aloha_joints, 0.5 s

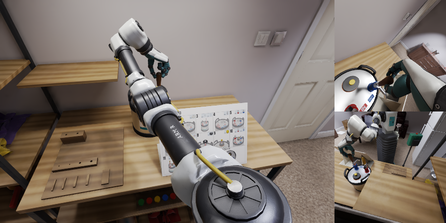R joints 73 33 40 -30 -111 76, 470 -635 354, -1 0 -100, -49 -87 0, 21, tips 14 30 124, 24 66 125, 6 65 125, -10 43 56, -22 42 51. Torso joints 366. Base. Head -56 38. Camera 53 -77 699, 42 -65 -63, -83 -56 2
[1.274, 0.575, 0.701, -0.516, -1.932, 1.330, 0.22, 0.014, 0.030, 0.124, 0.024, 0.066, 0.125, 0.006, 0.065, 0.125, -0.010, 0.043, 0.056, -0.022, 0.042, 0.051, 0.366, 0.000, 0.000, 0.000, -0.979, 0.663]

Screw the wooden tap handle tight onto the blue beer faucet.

[1.073, 0.651, 1.062, -0.303, -1.912, 1.006, 0.29, 0.014, 0.027, 0.124, 0.024, 0.070, 0.125, 0.006, 0.069, 0.125, -0.009, 0.043, 0.056, -0.021, 0.041, 0.051, 0.366, 0.000, 0.000, 0.000, -0.978, 0.663]
